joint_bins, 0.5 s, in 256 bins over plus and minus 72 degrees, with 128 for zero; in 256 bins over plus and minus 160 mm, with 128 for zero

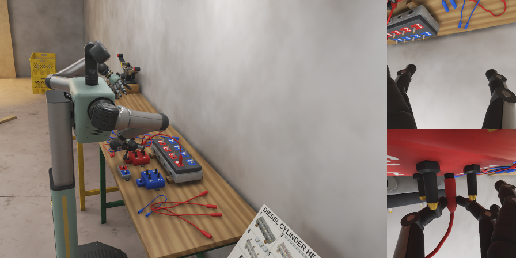R joints 75 -17 -128 105 -39 -91 69, 381 215 94, 80 48 -36, -52 86 1, 10, tips 0 -15 143, 23 78 145, 0 13 146, -23 78 145. L joints 106 125 -77 119 -69 30 -19, 365 523 375, 70 -37 -62, 45 89 -2, 122, tips 0 71 145, 23 -102 130, 0 -69 147, -23 -103 129. Torso joints 830. Base. Camera -190 -1624 1026, 42 82 -38, 90 -42 9

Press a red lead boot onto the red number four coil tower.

113 151 144 158 124 111 109 40 128 113 133 128 137 123 128 149 135 128 137 123 110 106 111 111 128 123 160 180 128 119 128 128 128 128 128 142 128 128 128 128 128 128 128 128
